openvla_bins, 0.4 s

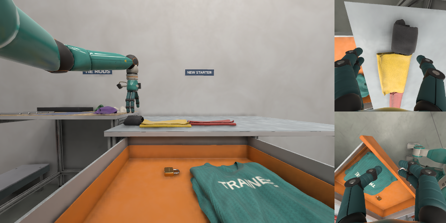R 324 12 57, -1 100 5, -57 3 -82, 36, tips 0 -27 145, 12 26 146, -12 26 147. L -183 -23 623, 1 97 22, 2 -22 97, 121, tips 0 70 145, 12 -68 147, -12 -69 147. Base. Head 34 3. Camera 275, 0 -100 -5

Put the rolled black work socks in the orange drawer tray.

128 128 128 128 128 128 73 128 128 128 128 128 128 128 128 128 115 131 157 124 126 126 245 128 128 128 128 128 128 128 128 128 128 128 128 128 128
